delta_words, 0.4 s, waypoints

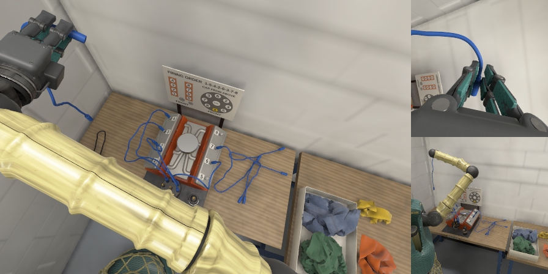R -278 297 351, 1 19 98, 49 -85 16, 15. Base. Camera 1303, 6 91 40, 100 -6 0

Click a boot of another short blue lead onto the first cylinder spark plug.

R left 75 down 63 away 8 tipnear 1 tipleft 11 close 15 B500500500
